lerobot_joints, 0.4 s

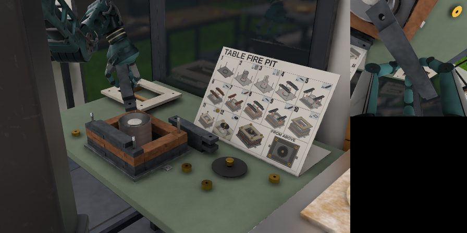R joints 11 43 61 -32 -111 -55, 612 -161 182, 31 -7 -95, 75 63 19, 40, tips 0 -25 151, 30 17 153, -22 13 150. Torso joints 826. Base. Camera -540 -225 603, 90 -7 -44, -9 -100 -2
{"j1.pos": 11.0, "j2.pos": 43.3, "j3.pos": 60.9, "j4.pos": -32.4, "j5.pos": -110.8, "j6.pos": -54.6, "grip.pos": 27, "thumb_x.pos": 0.0, "thumb_y.pos": -24.8, "thumb_z.pos": 150.6, "index_x.pos": 30.0, "index_y.pos": 17.3, "index_z.pos": 153.0, "middle_x.pos": -22.1, "middle_y.pos": 12.8, "middle_z.pos": 150.4, "t1.pos": 825.7, "forward.pos": 0.0, "left.pos": 0.0, "turn_left.pos": 0.0}

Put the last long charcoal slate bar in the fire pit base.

{"j1.pos": 15.2, "j2.pos": 58.4, "j3.pos": 30.1, "j4.pos": -19.2, "j5.pos": -107.0, "j6.pos": -27.6, "grip.pos": 17, "thumb_x.pos": 0.0, "thumb_y.pos": -18.1, "thumb_z.pos": 148.4, "index_x.pos": 9.4, "index_y.pos": 6.0, "index_z.pos": 144.6, "middle_x.pos": -12.1, "middle_y.pos": 6.8, "middle_z.pos": 146.3, "t1.pos": 825.9, "forward.pos": 0.0, "left.pos": 0.0, "turn_left.pos": 0.0}
